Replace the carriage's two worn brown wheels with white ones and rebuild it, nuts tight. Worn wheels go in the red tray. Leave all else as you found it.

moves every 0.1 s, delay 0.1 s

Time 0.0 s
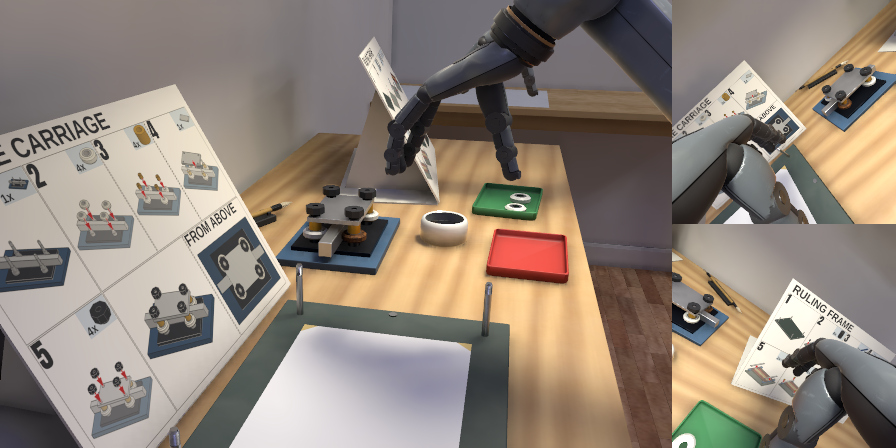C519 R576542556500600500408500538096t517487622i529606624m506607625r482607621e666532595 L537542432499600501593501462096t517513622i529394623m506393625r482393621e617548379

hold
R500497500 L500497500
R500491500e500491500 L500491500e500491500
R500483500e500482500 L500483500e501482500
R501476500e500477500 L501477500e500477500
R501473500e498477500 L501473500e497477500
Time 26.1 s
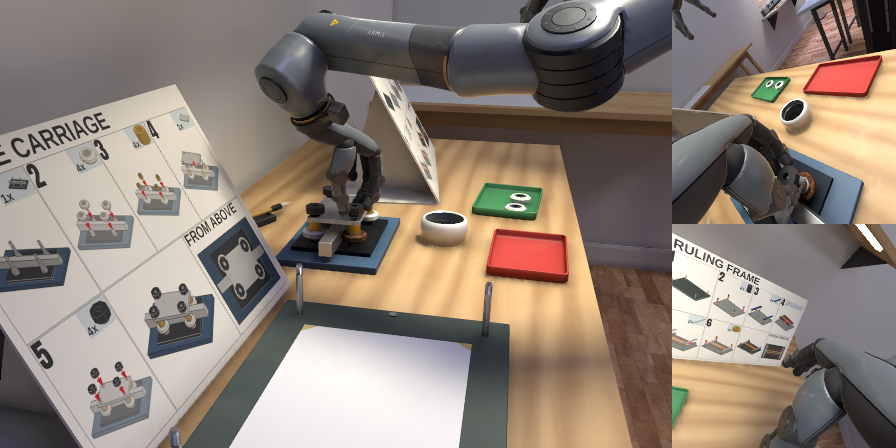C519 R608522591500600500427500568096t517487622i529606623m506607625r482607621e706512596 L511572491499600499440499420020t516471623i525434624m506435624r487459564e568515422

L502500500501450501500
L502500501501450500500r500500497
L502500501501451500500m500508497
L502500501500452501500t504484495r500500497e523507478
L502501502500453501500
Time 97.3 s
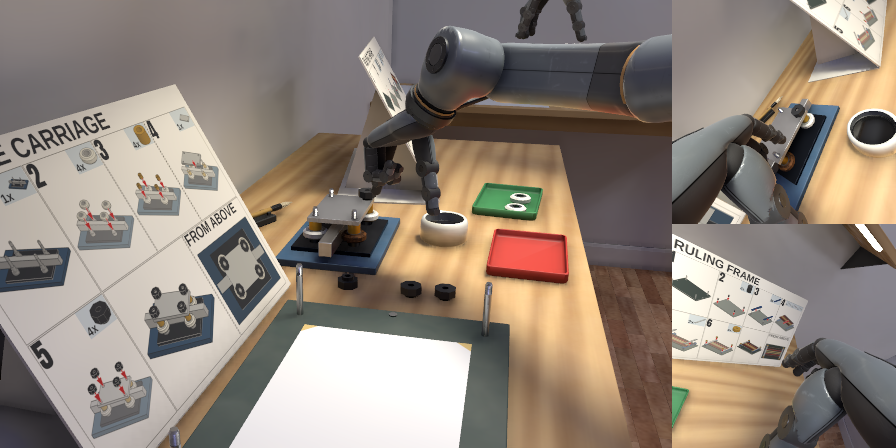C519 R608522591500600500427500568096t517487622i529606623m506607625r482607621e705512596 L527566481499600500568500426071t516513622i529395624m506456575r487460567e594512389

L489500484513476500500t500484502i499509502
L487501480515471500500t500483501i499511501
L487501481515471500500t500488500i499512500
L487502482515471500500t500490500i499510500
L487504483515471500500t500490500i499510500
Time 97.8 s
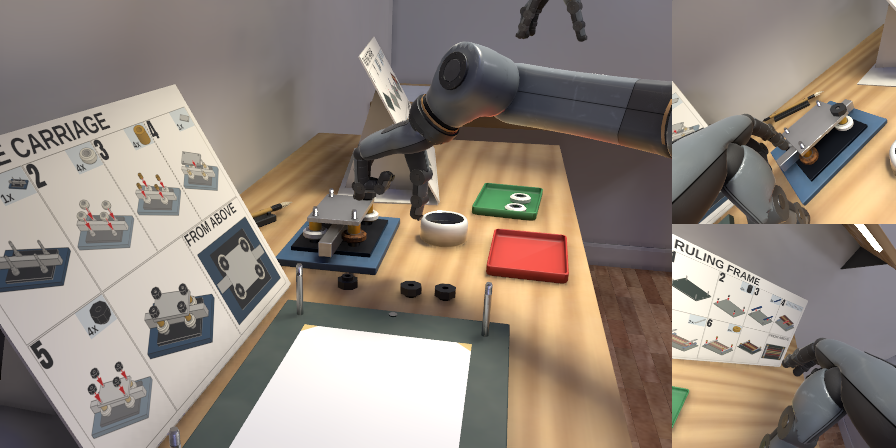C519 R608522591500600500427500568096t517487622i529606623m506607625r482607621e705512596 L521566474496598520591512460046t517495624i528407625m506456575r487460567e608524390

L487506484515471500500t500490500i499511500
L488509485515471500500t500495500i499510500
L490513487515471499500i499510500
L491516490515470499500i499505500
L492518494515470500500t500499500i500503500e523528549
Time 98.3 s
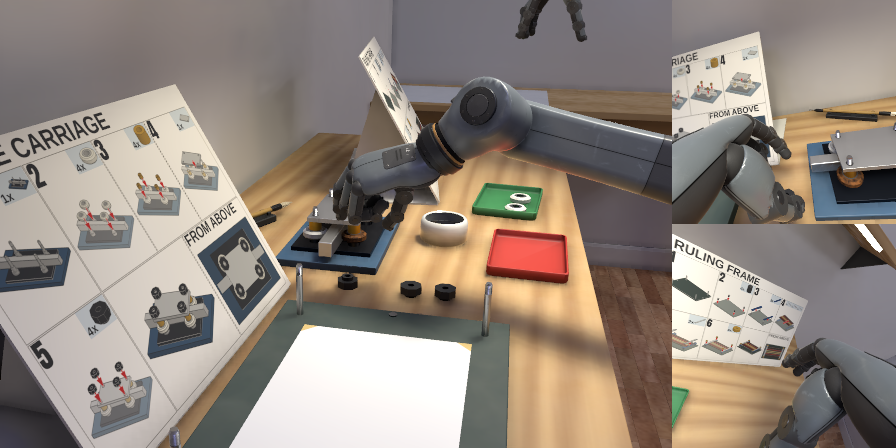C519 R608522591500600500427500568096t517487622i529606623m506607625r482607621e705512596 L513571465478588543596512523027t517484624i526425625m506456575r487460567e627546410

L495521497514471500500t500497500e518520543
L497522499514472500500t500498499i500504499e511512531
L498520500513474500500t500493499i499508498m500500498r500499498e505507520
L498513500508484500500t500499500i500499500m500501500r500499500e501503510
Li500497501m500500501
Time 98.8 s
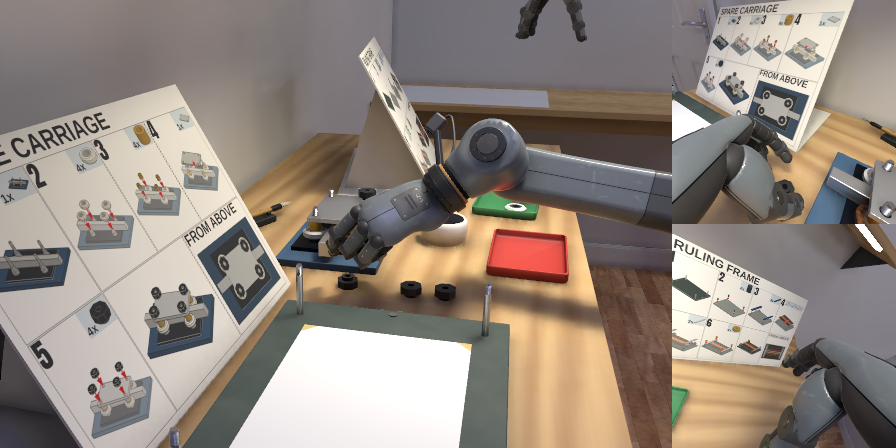C519 R608522591500600500427500568096t517487622i529606623m506607625r482607621e705512596 L510581463457577548574500567021t517481623i526430624m506456575r487460566e633552423

L500500501m500500501r500500501
Li500499500
hold
hold
L500508496500499500500e499498493
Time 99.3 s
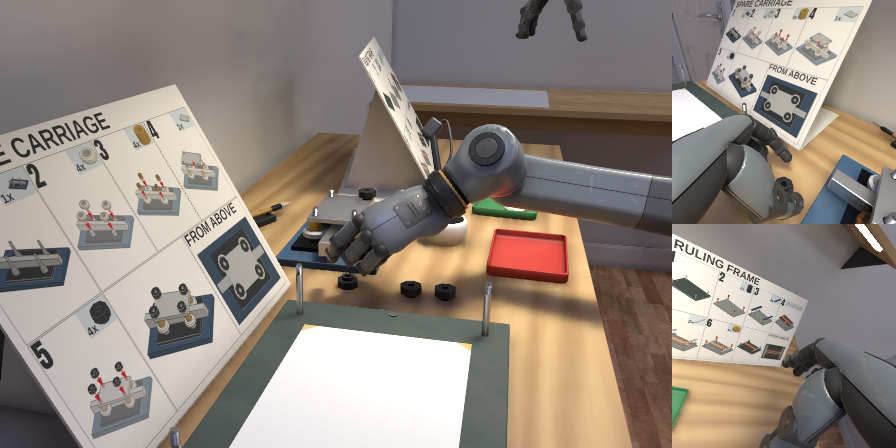C519 R608522591500600500427500568096t517487622i529606623m506607625r482607621e705512596 L510582463455576547571499570023t517481624i526427625m506456575r487459567e633552424

L500516493e498497488
L500518495499499501500e499498493
L500515498
L501509499500500500500
L501503500
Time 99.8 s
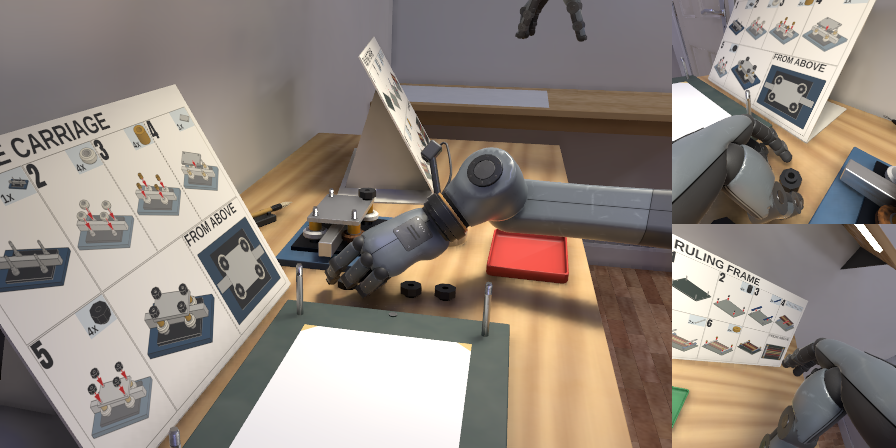C519 R608522591500600500427500568096t517487622i529606623m506607625r482607621e705512596 L510589461453575546570500571023t517481624i526427625m506456575r487459567e632551422

hold
hold
L500502500503494497500t499497500i500503500e496501502
L499502500505489495500t499492500i499508500e492501503
L499501500503492497500t499498500i500502500
L499500500t500494499i500505499m500500498r500500499
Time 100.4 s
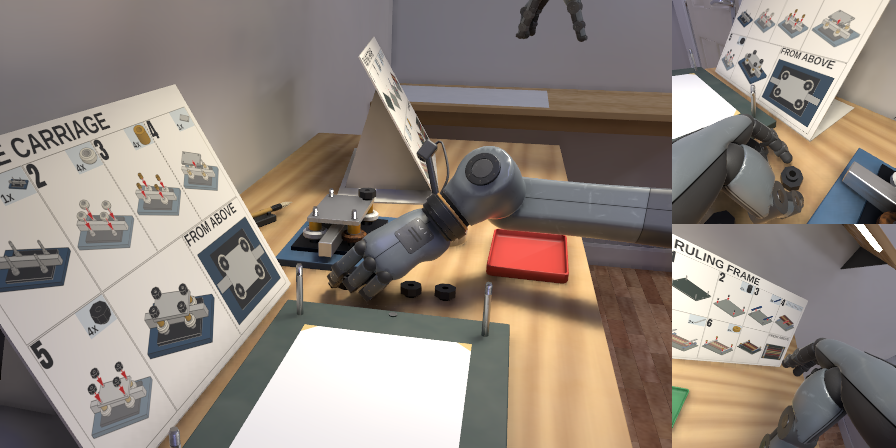C519 R608522591500600500427500568096t517487622i529606623m506607625r482607621e705512596 L510590461452575546563493577016t517477624i525431625m506456575r487459567e630552423

L500494500t500490498i499509498m500500497r500500497
L500487501498500500500t500488498i499511498m500500497
L505484503489505497500m500500497r500500497
L511484507479511494500t501494499i500505499m500500497r500500497
L515487508474513493500t499503502i500496502m500500503r500501503
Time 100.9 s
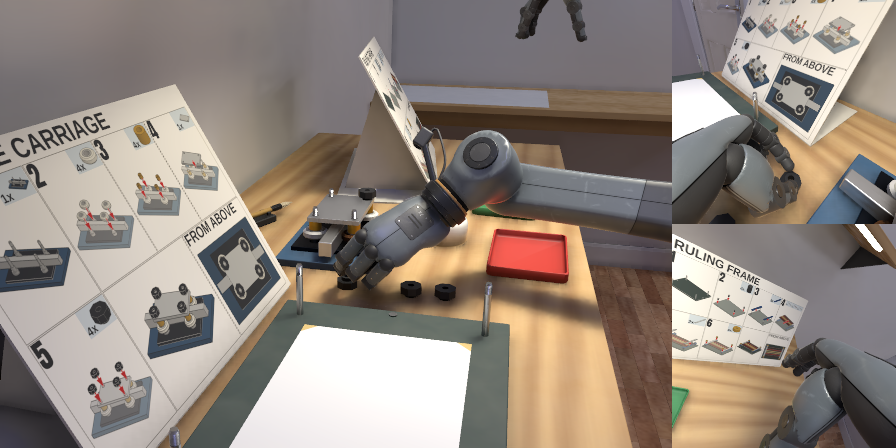C519 R608522591500600500427500568096t517487622i529606623m506607625r482607621e705512596 L511585462455579541564497577001t517466622i525442623m506456572r487459563e629551422

L517491510474514493500t499504501i500497501
L518495511474514492500t499505502i500496502r500500504
L518497511474513492500
L518497512474513493500
L518498512474514493500
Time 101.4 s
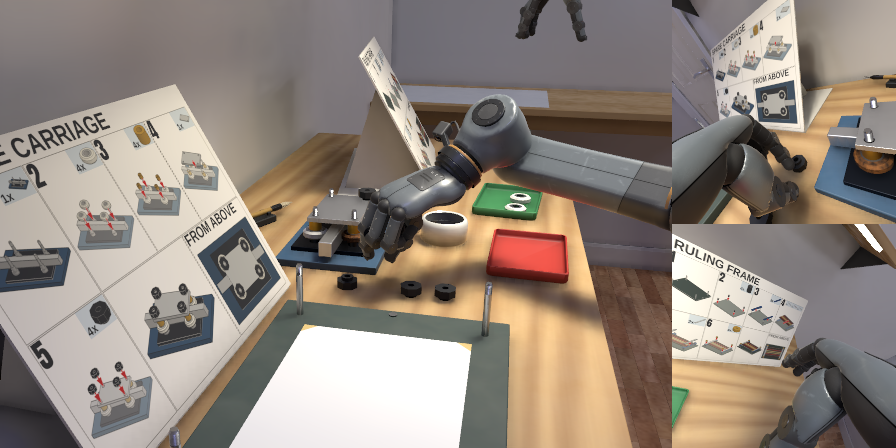C519 R608522591500600500427500568096t517487622i529606623m506607625r482607621e705512596 L521581466473596506582520553005t516469624i525438625m506456575r487460567e623549417

L518499511474514492500
L519500512475513492500
L519501512475513492500e483498503
L519502512474513492500e482497504
L519503511474513492500
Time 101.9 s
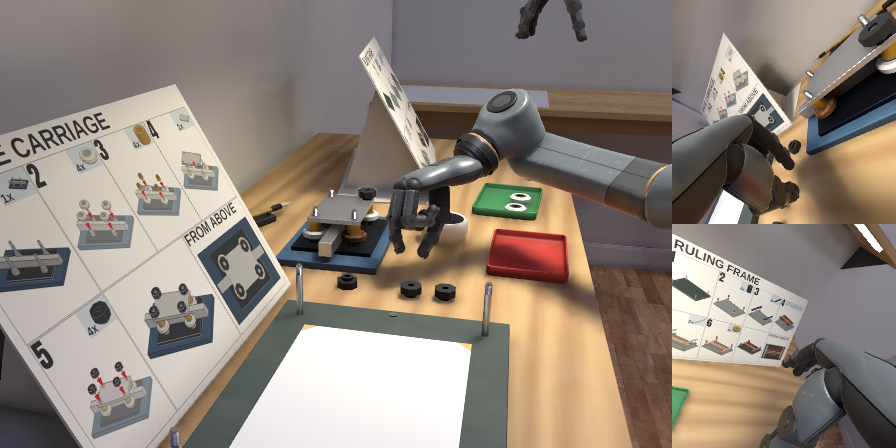C519 R608522591500600500427500568096t517487622i529606623m506607625r482607621e705512596 L532581472483590460596525515006t516470624i525438625m506456575r487460567e612548419

L519505511475513492500
L518508511475513493500
L515510509477512494500
L509509505486507496500
L503506501
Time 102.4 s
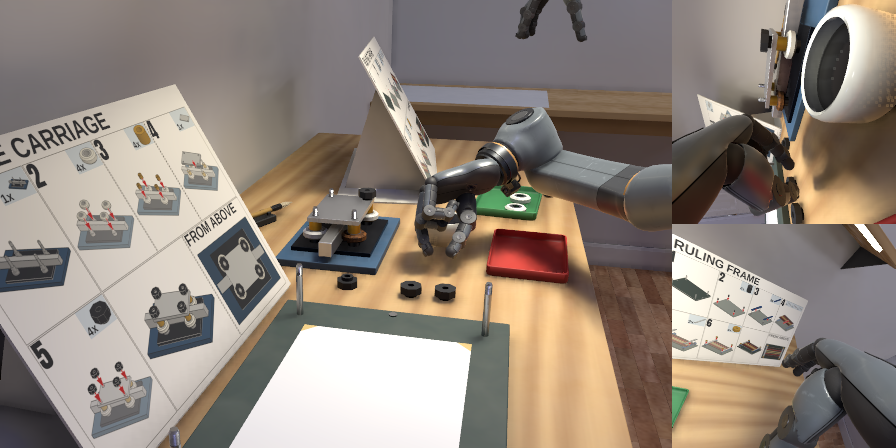C519 R608522591500600500427500568096t517487622i529606623m506607625r482607621e705512596 L542584476479566428598512483006t516470624i525438625m506456575r487460567e607548423

L500503500500500499500
hold
hold
L500498501t500501500i500498500
L500495500503499501500t501507500i501493500
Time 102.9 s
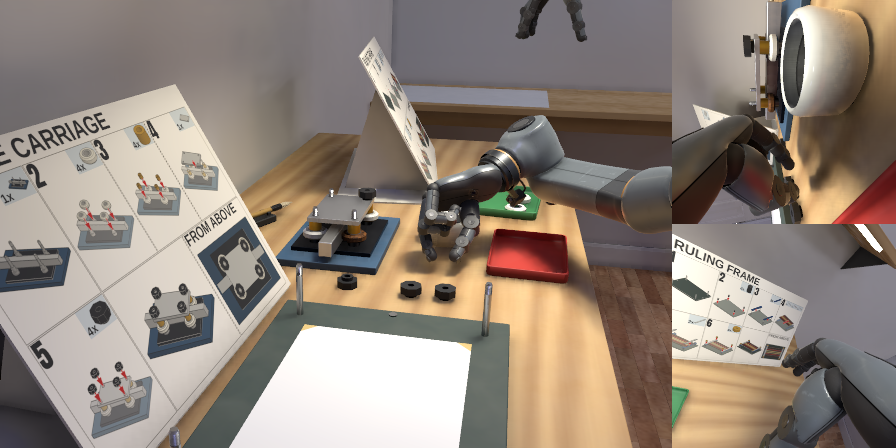C519 R608522591500600500427500568096t517487622i529606623m506607625r482607621e705512596 L542585476480565427598511482006t516470624i525438625m506456575r487460567e607548423

L496486497513494504500t500511500i501489500
L491479493524488506500t500510500
L485483489529485508500
L479492487529484509500i500498500e513500491
L476497486529484508500
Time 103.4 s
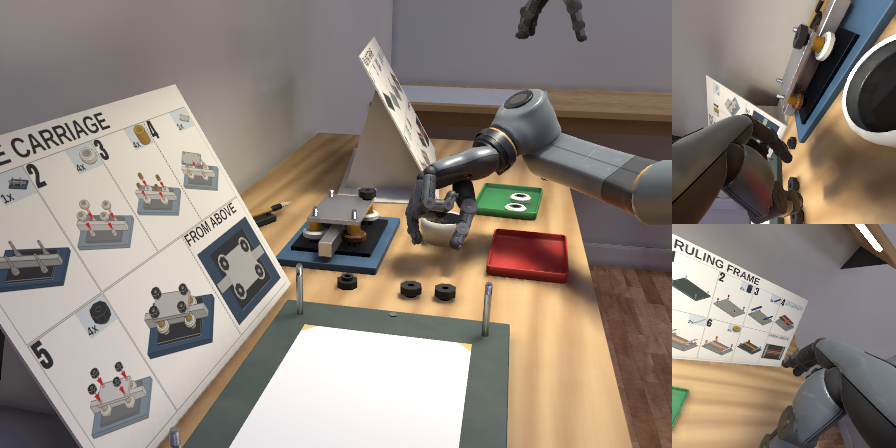C519 R608522591500600500427500568096t517487622i529606623m506607625r482607621e705512596 L538579474483583447598521502022t516480624i526427625m506456575r487460567e612548420

L475499486529485508500
L476500485529485509500
L476500485529485509500
L476501485530485509500
L477502486530485509500
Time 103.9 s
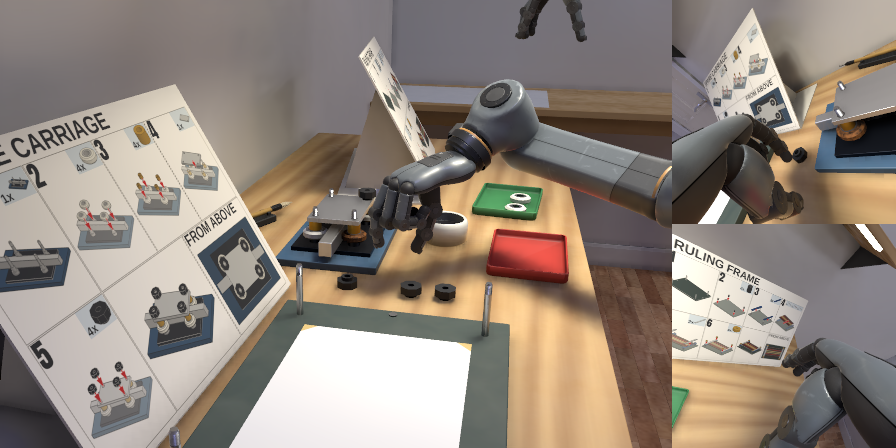C519 R608522591500600500427500568096t517487622i529606623m506607625r482607621e705512596 L523579467477597499586521547023t516481624i526427625m506456575r487460567e622549418

L477503487529485509500e514504504
L477504488529484509500e512504507
L481511489529485509500
L487517492526486508500
L494515496516491505500
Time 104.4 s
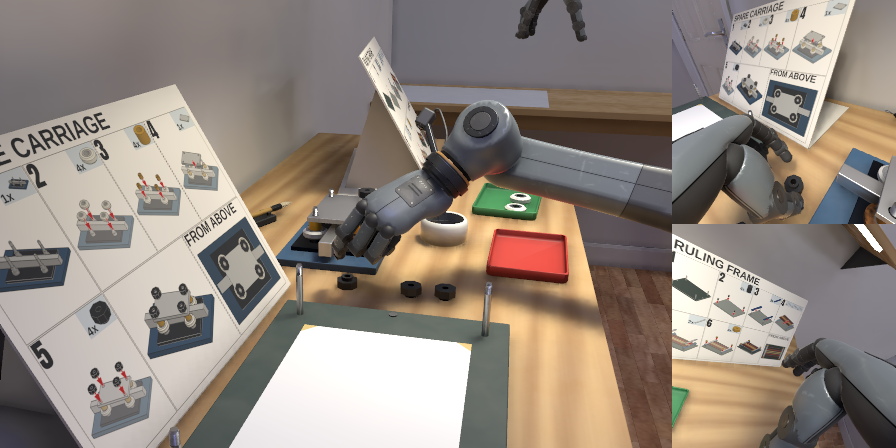C519 R608522591500600500427500568096t517487622i529606623m506607625r482607621e705512596 L511582462456581540566498575023t516481624i526427625m506456575r487460567e630552423

L499508500
L500504500
hold
hold
hold
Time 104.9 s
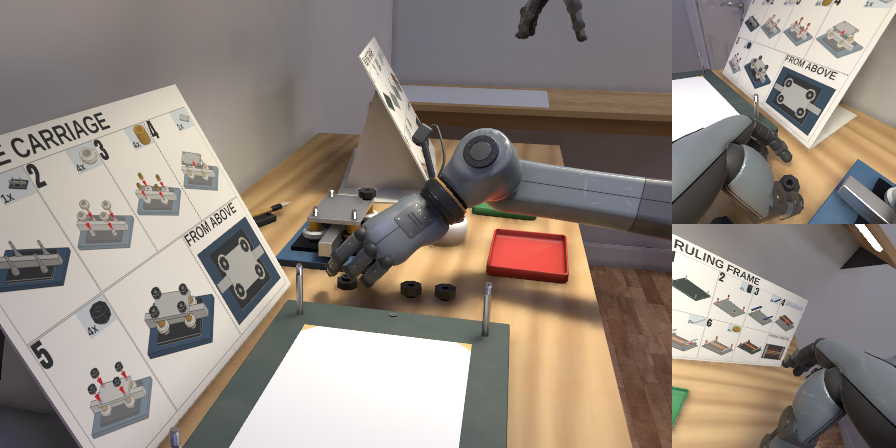C519 R608522591500600500427500568096t517487622i529606623m506607625r482607621e705512596 L509585461452575545562493579023t516481624i526427625m506456575r487460567e631552424

L500506500e497498493
L500511500e497498492
L500512499
L500509500
L500505500
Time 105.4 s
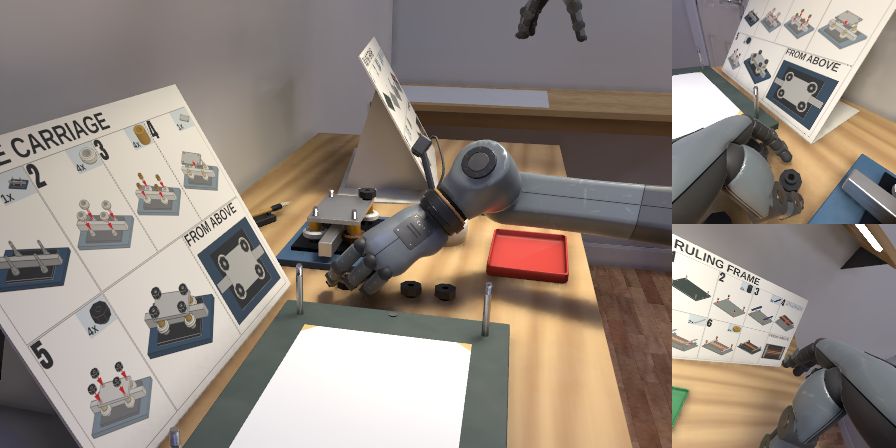C519 R608522591500600500427500568096t517487622i529606623m506607625r482607621e705512596 L509589461452575544562493578023t516481624i526427625m506456575r487460567e630552423

hold
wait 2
Lt500493500i500506500
Lt500488500i499511500
Lt500494499i500505499
Lt500490498i500508498m500500497r500500497
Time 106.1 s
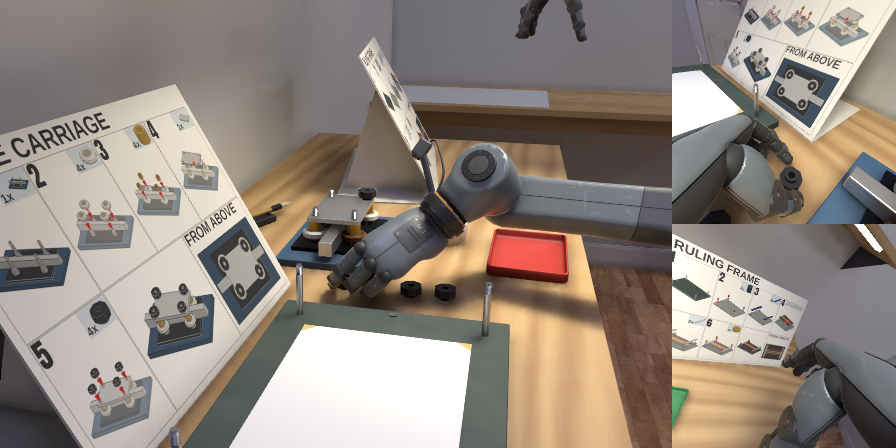C519 R608522591500600500427500568096t517487622i529606623m506607625r482607621e705512596 L509590461452575545562493578013t518475624i525434625m506456575r487460567e630552423

Lt500488497i499510497
Lt499489498i499509498m500500497r500500497
Lt500489498i499509498m500500497r500500497
Lm500500497r500500497
Li499510497m500500497r500500497
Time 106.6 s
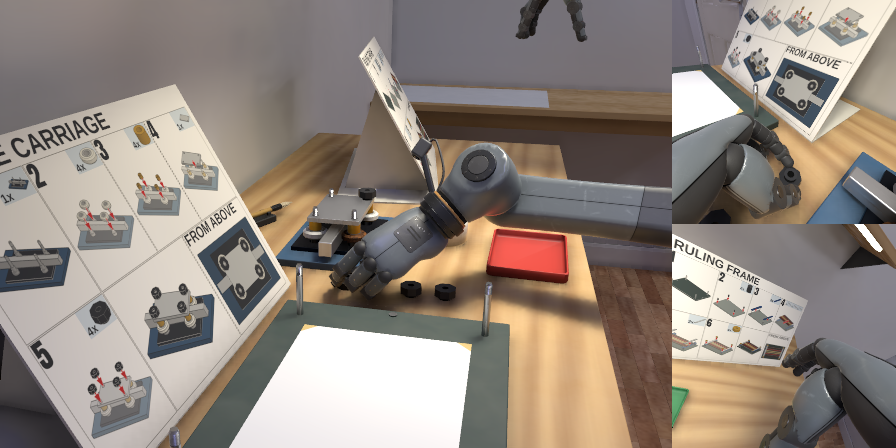C519 R608522591500600500427500568096t517487622i529606623m506607625r482607621e705512596 L509589461452575545562493578010t517472624i525435625m506456570r487460562e630552423

Lm500500497r500500497
hold
L500498500m500500497r500499497
L500493500
L503488501494503498500t501489497m500500497
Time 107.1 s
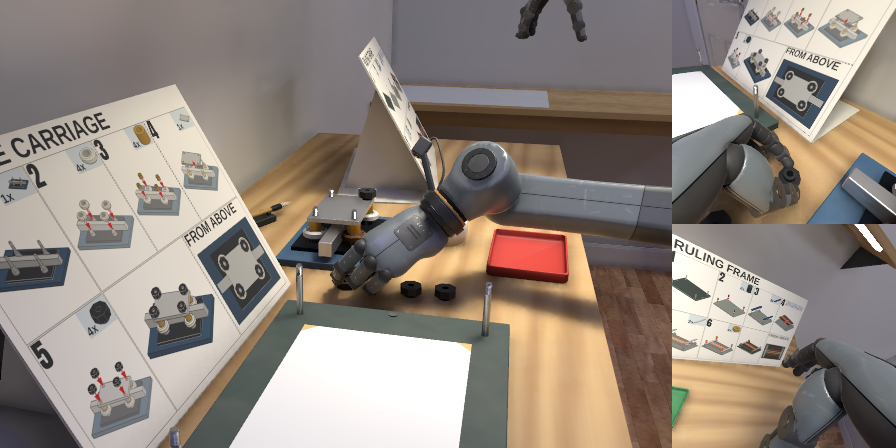C519 R608522591500600500427500568096t517487622i529606623m506607625r482607621e705512596 L509589461452575545562493578007t517470623i525438624m506456566r487459558e630552423

L508484504483508496500t501492498i499506498m500499498r500499499
L513485508476512494500t502496499i500503499
L516490510474513494500m500500501r500499501e487494487
L518493511474513494500t502495499i500504499
L519496511474513493500t501494499i499506499
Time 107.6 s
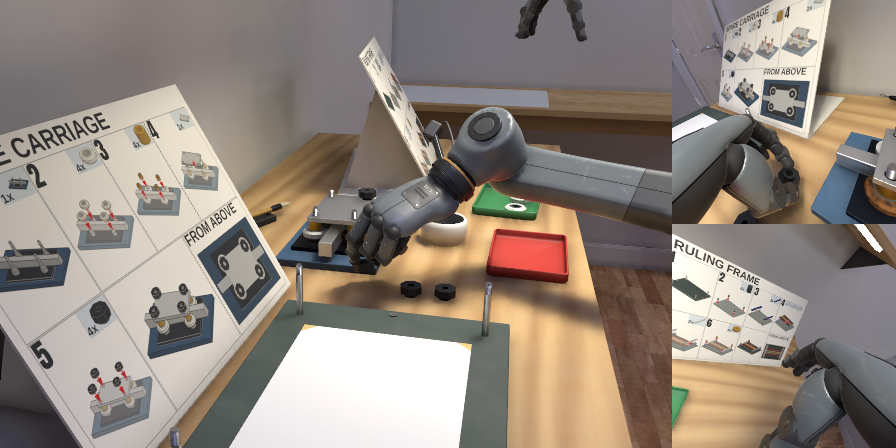C519 R608522591500600500427500568096t517487622i529606623m506607625r482607621e705512596 L516583464465591521575514565007t517470623i525437624m506455564r486458557e626550418

L518497511474513493500t501493498i499507498
L518498511474513493500t501492498i499508498m500499499r500500499
L519498512474513493500t501491498i499509497
L520499512475513493500t502491498e484497499
L519500512475513494500t501493498
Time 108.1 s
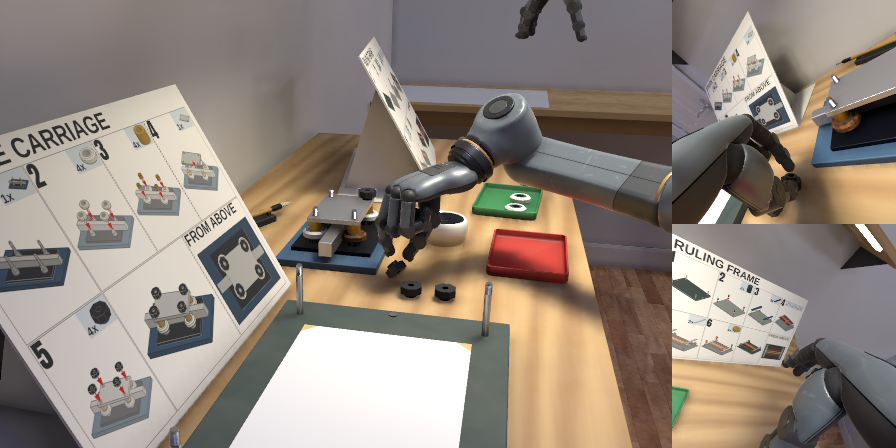C519 R608522591500600500427500568096t517487622i529606623m506607625r482607621e705512596 L528581470478595477591529530000t517463622i524445622m506455564r486457557e617548416

L519502512474513494500t500506502i501493503m500501511r500502510
L519503512475513493500t499508502m500503509
L512502507484508495500m500501508r500502507
Lm500500503r500500502
Li500499500m500499502
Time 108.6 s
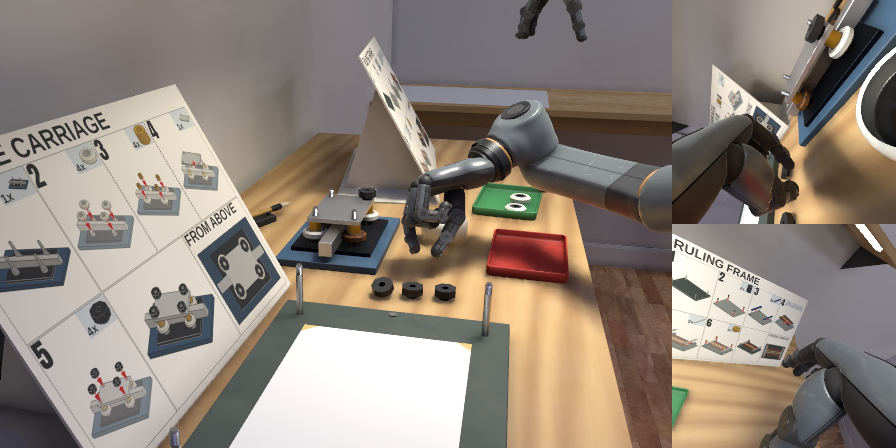C519 R608522591500600500427500568096t517487622i529606623m506607625r482607621e705512596 L536582473479584449596527504004t517469623i525439625m506457573r487460566e612548418

L500500500500500500500
hold
L500500500t500503501i500496501m500500502
Lt500513503i501486503m500498516
Lt500524502i502473502m500486535
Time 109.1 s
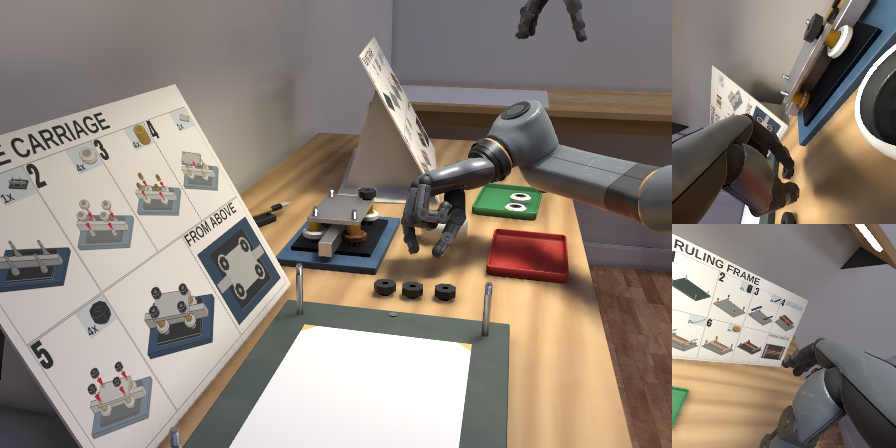C519 R608522591500600500427500568096t517487622i529606623m506607625r482607621e705512596 L536582473479584449596527503011t517473624i525433626m506457579r487460566e612548418

Lt500536499i503471500m500454545
Lt501529497i503472496m500441532
Li502482496m500452513
Lt500510497i501489497m500478501
Lm500492500
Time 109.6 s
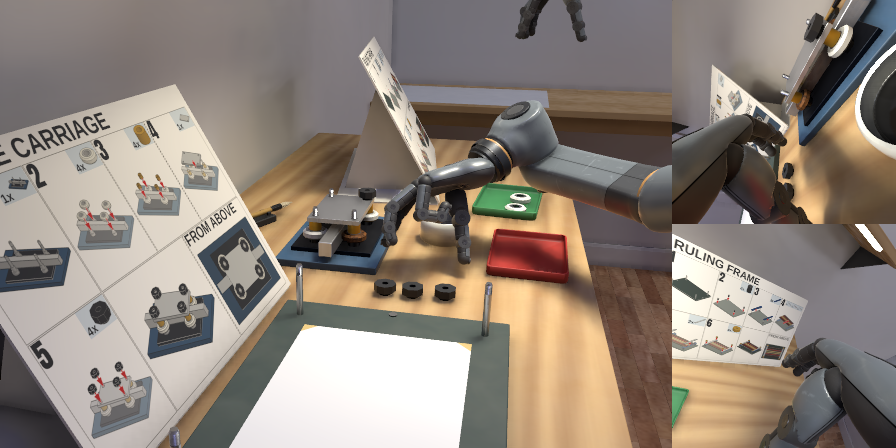C519 R608522591500600500427500568096t517487622i529606623m506607625r482607621e705512596 L536582473479584449596527504095t517509623i529397624m506398625r487460566e612548418

Lm500497500
Lt500501500
hold
hold
hold
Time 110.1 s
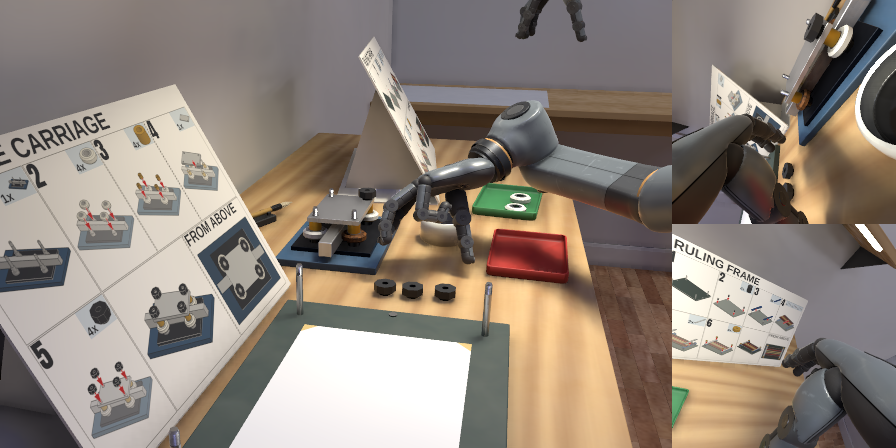C519 R608522591500600500427500568096t517487622i529606623m506607625r482607621e705512596 L536582473479584449596527504096t517513622i529394623m506393625r487460566e612548418

Le508504505
L500500501e519509512
Le525511516
L501499501e527510518
Le527509520
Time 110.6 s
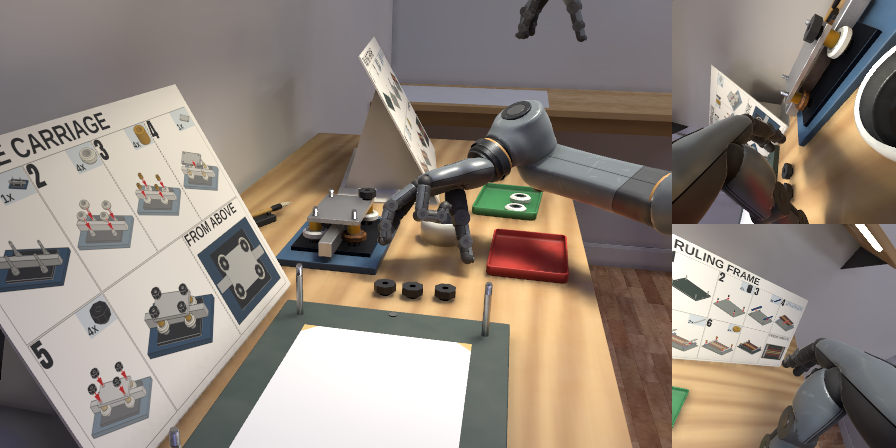C519 R608522591500600500427500568096t517487622i529606623m506607625r482607621e705512596 L536582473479584449596526504096t517513622i529394623m506393625r487460566e619551423

Le526507521
Le517504514
hold
hold
L498494497502515495500t500499501i500505502m500502500
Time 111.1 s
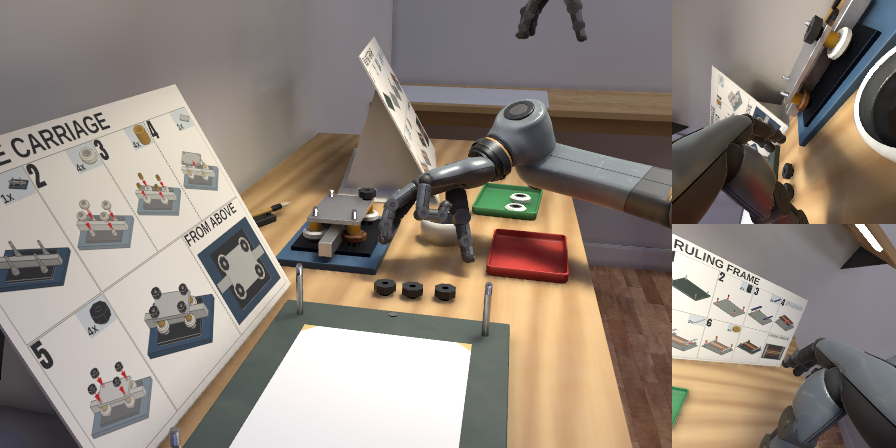C519 R608522591500600500427500568096t517487622i529606623m506607625r482607621e705512596 L536582473479583449596526504096t517513622i529394623m506393625r487460566e629554431

L497488494503530489500t500493502i499512502m500507500
L496487490503535487500t500489502i499515501m500512500
L493490488503535487500t500486501i499511500m500512500
L490493488503535487500t500487500i499508499m500512500e485473450
L488495487504535487500t500491500i499511500m500512500e477466449
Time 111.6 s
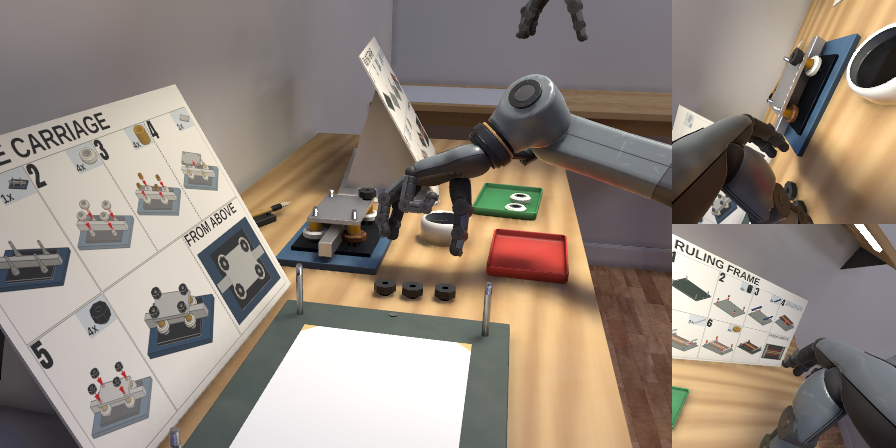C519 R608522591500600500427500568096t517487622i529606623m506607625r482607621e705512596 L532577469473591468584506447072t517497624i527411625m506407625r487460566e627544407

L488497486504534487500t500490500i499511500m500512500
L488498486504533488500t500488500i499510500m500512500
L488498486503533488500i500505500m500505500e467460472
L487499487503533487500t500498500i500503500m500505500e466469485
L486499488504533487500t500498500m500503500e462473494
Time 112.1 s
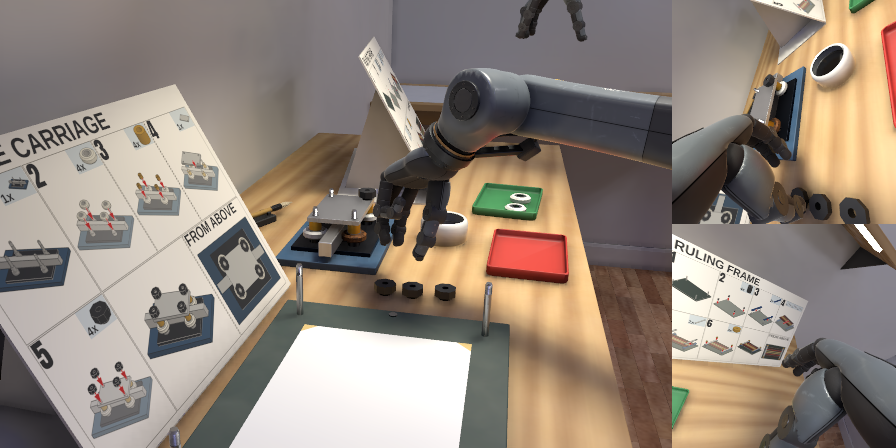C519 R608522591500600500427500568096t517487622i529606623m506607625r482607621e705512596 L526577463481598488535496406045t517484624i526423625m506421625r487460566e610524389

L485500488503534487500t500500499i500502500m500502500e459479504
L486502488503535487500t500494499i500504499m500503499r500500499e456487515
L488505490504534487500t499498500i500501500m500501500r500500501e456495524
L492503494503523491500i500499500r500500501
L497500498501509496500r500500501
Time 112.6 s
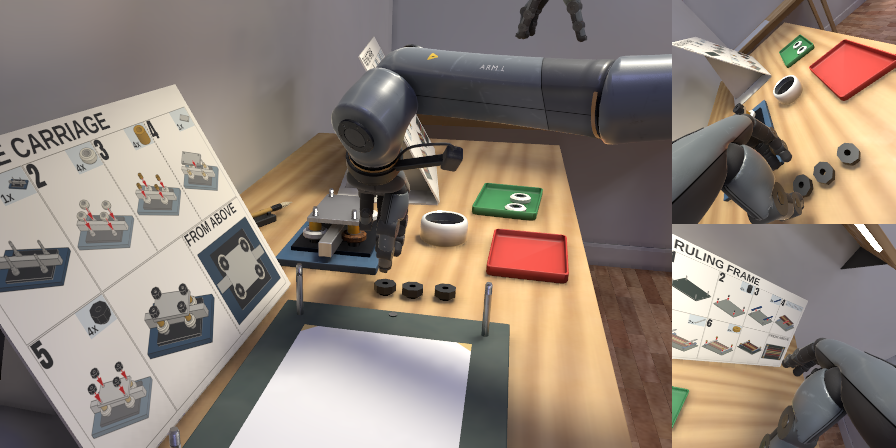C519 R608522591500600500427500568096t517487622i529606623m506607625r482607621e705512596 L520578458498600500479500402039t517481623i526426625m506425624r487460567e592518394

hold
hold
hold
hold
hold
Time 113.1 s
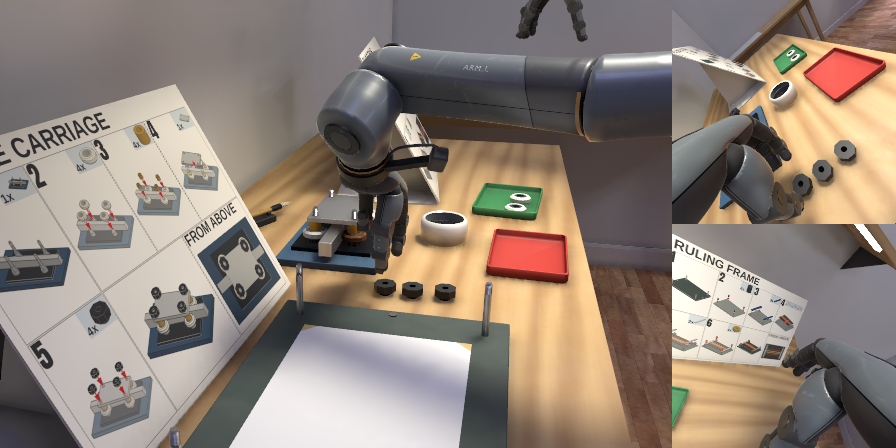C519 R608522591500600500427500568096t517487622i529606623m506607625r482607621e705512596 L521578458500600500475500403041t516482624i526425625m506425625r487460567e589518397

L499500500
hold
hold
hold
L501512501t500498500i500502500m500502500
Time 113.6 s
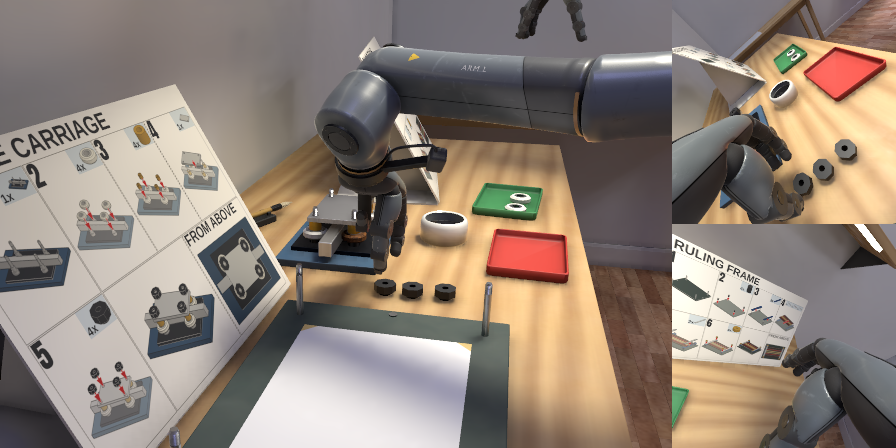C519 R608522591500600500427500568096t517487622i529606623m506607625r482607621e705512596 L520578458500600500475500403041t516482624i526425625m506425625r487460567e589518397

L502523501t501497500i500501500m500501500
L502523501t501493499i500503500m500503499r500500498
L501517500t500499500i500501500m500501500r500500499
L500510500t500496499i500503499m500503499
L500503500t500501500i500501500m500501500r500500501
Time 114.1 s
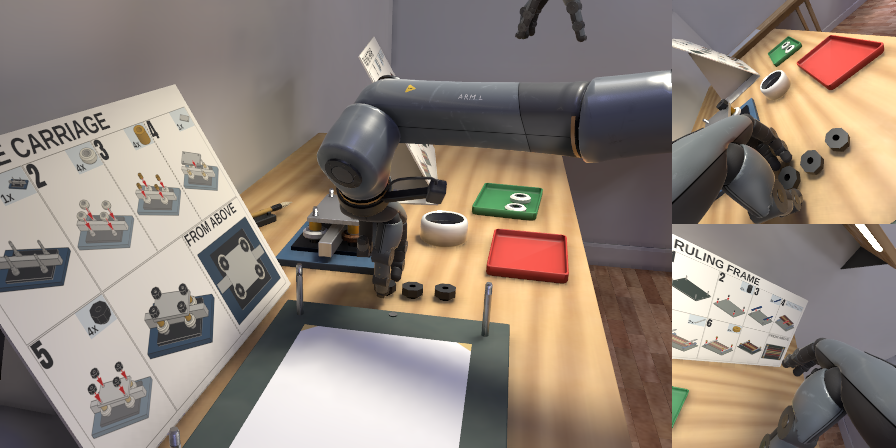C519 R608522591500600500427500568096t517487622i529606623m506607625r482607621e705512596 L521588458500600500475500403034t517478623i526427625m506427624r487460566e589521399

hold
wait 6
Lt500496500i500505500m500504500
hold
Li500505500m500504500
Lt500497500i500504500m500504500
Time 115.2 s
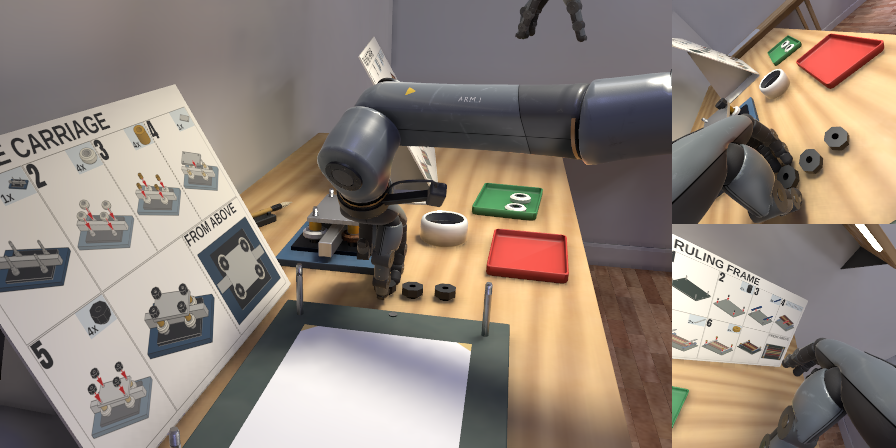C519 R608522591500600500427500568096t517487622i529606623m506607625r482607621e705512596 L521588458500600500475500403027t517475623i525432625m506431624r487460567e589522399

Lt500497500m500504500
Lt499500500i500501500
Lt500496499i500503499m500501499r500500499
Lt501490497i500506498m500503498r500500497
Lt502485496i499507498m500505498
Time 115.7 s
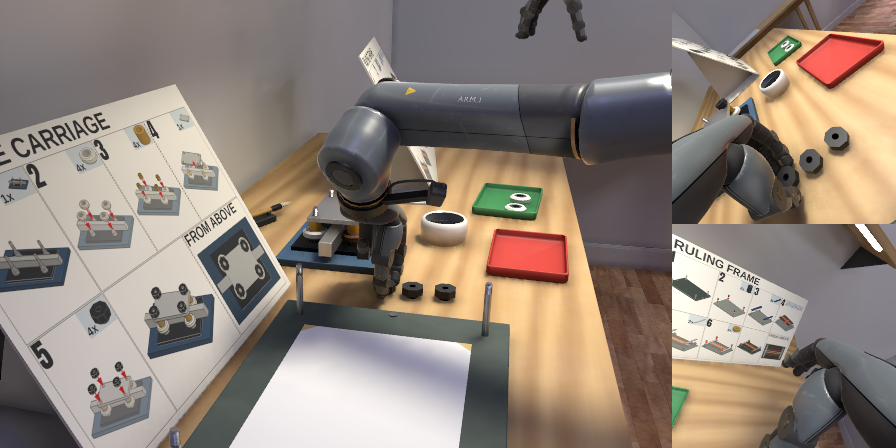C519 R608522591500600500427500568096t517487622i529606623m506607625r482607621e705512596 L521588458500600500475500403023t517474623i525434625m506435624r487460567e589522399

Lr500500497
L501495500i499508498m500506499r500500497
L501487500i499509498m500506498r500500497
L505478503r500500497
L514472509r500500497
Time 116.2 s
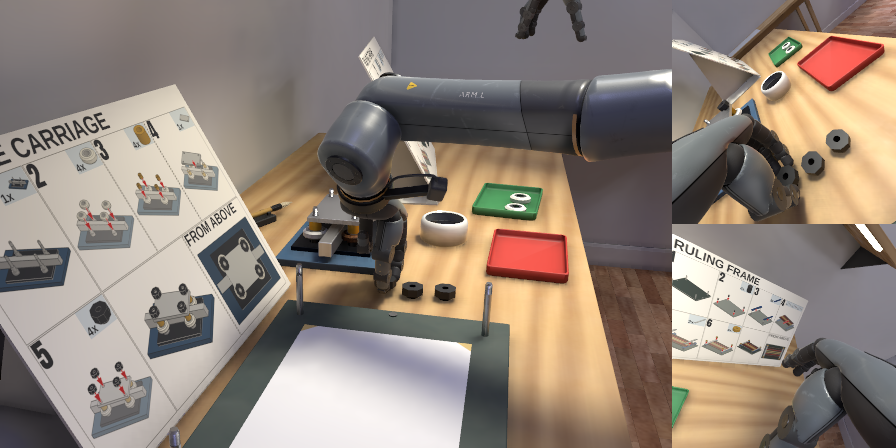C519 R608522591500600500427500568096t517487622i529606623m506607625r482607621e705512596 L521584459500600500475500403020t517472623i525435625m506436624r487460561e590520397

L524475515
L534486521t501486497r500499497
L539498524
L539508524
L531517519t502486496m500505498r500499499
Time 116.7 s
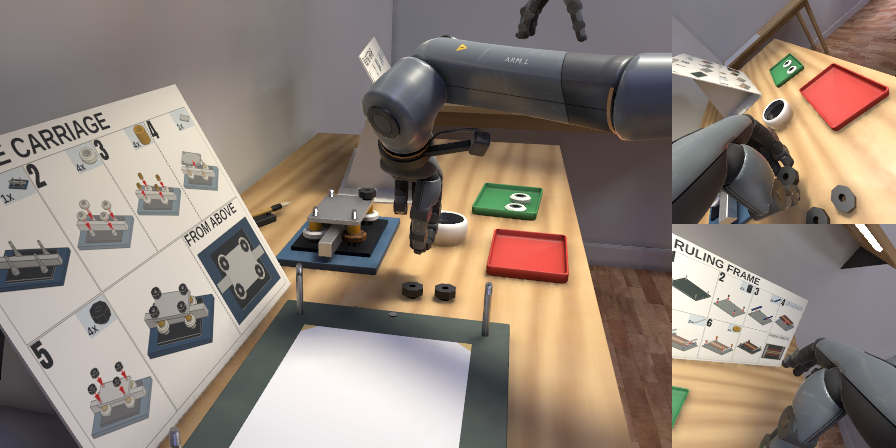C519 R608522591500600500427500568096t517487622i529606623m506607625r482607621e705512596 L537577468499600500475499403020t517472623i525435625m506436624r487459557e598519391

L519525511
L509526505
L503520502
L501511500
L500504499
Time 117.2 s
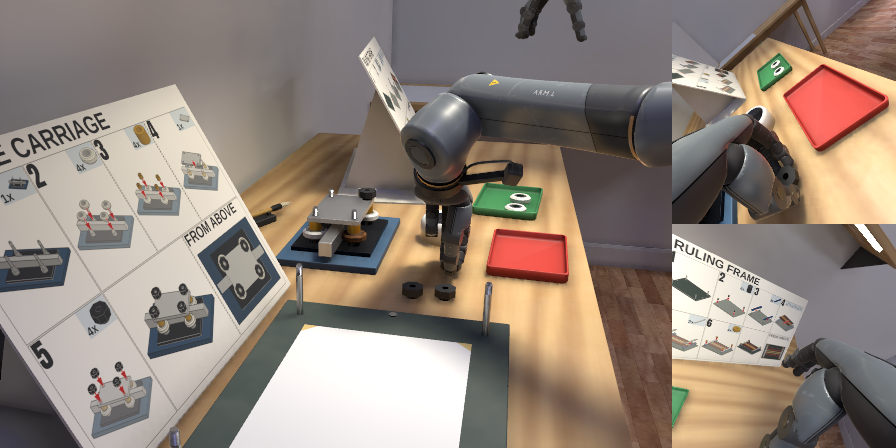C519 R608522591500600500427500568096t517487622i529606623m506607625r482607621e705512596 L545587473500600500475500403020t517472623i525435625m506435624r486458556e600523392

hold
L500501500
hold
Lt501493498i500504499m500503499
Lt500499500i500500501m500500501
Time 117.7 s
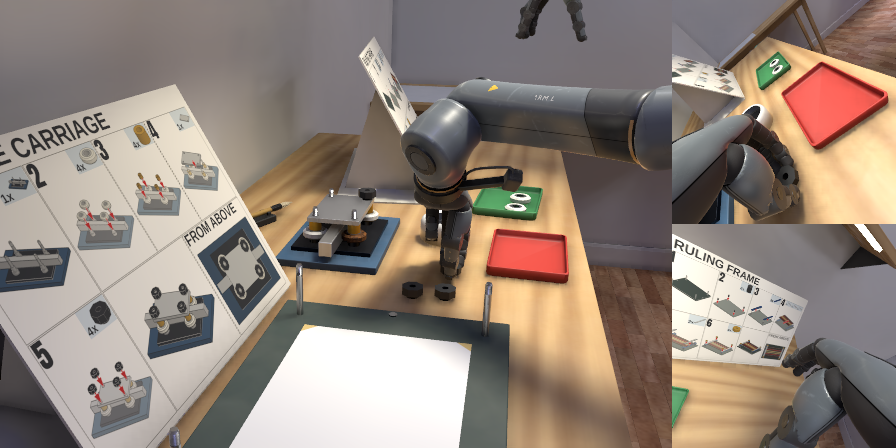C519 R608522591500600500427500568096t517487622i529606623m506607625r482607621e705512596 L545588473500600500475500403020t517472623i525435625m506436624r486458556e600523393

Lt500501500i500499500m500499500
Lt500501500i500498500m500498500
Lt500502500i500498500m500498500
Lt500502500i500497500m500497500
L500495500t500508500i501492499m500492500r500501504
